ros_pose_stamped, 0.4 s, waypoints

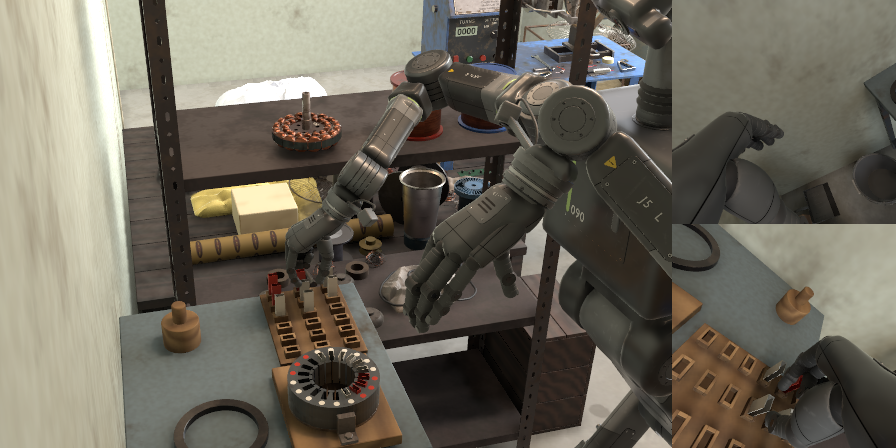R 412 -351 83, 1 0 -100, 100 -10 1, 13, tips 15 27 125, 15 67 125, 6 43 74, -10 40 66, -21 39 60. L 423 238 432, 0 0 -100, -100 0 0, 96, tips 15 12 123, 21 -106 124, 4 -106 125, -13 -107 122, -28 -104 102. Camera 806 901 964, -29 -81 -50, -94 34 0
right_pose: {position: {x: 0.4122, y: -0.3506, z: 0.0825}, orientation: {x: 0.740, y: 0.672, z: 0.002, w: 0.004}}
right_gripper: {position: 0.0133}
right_thumb: {thumb_x: 0.0147, thumb_y: 0.0267, thumb_z: 0.1247}
right_index: {index_x: 0.0154, index_y: 0.0668, index_z: 0.1250}
right_middle: {middle_x: 0.0061, middle_y: 0.0432, middle_z: 0.0741}
right_ring: {ring_x: -0.0097, ring_y: 0.0398, ring_z: 0.0658}
right_little: {little_x: -0.0210, little_y: 0.0388, little_z: 0.0595}
left_pose: {position: {x: 0.4231, y: 0.2383, z: 0.4319}, orientation: {x: -0.707, y: 0.707, z: 0.001, w: 0.000}}
left_gripper: {position: 0.0960}
left_thumb: {thumb_x: 0.0151, thumb_y: 0.0120, thumb_z: 0.1231}
left_index: {index_x: 0.0211, index_y: -0.1057, index_z: 0.1242}
left_middle: {middle_x: 0.0040, middle_y: -0.1062, middle_z: 0.1253}
left_ring: {ring_x: -0.0125, ring_y: -0.1069, ring_z: 0.1216}
left_little: {little_x: -0.0281, little_y: -0.1044, little_z: 0.1022}

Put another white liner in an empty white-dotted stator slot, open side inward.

right_pose: {position: {x: 0.4130, y: -0.3494, z: 0.0673}, orientation: {x: 0.740, y: 0.672, z: 0.002, w: 0.004}}
right_gripper: {position: 0.0132}
right_thumb: {thumb_x: 0.0148, thumb_y: 0.0287, thumb_z: 0.1247}
right_index: {index_x: 0.0153, index_y: 0.0664, index_z: 0.1249}
right_middle: {middle_x: 0.0060, middle_y: 0.0434, middle_z: 0.0744}
right_ring: {ring_x: -0.0098, ring_y: 0.0398, ring_z: 0.0657}
right_little: {little_x: -0.0207, little_y: 0.0387, little_z: 0.0596}
left_pose: {position: {x: 0.4232, y: 0.2383, z: 0.4318}, orientation: {x: -0.707, y: 0.707, z: 0.000, w: 0.000}}
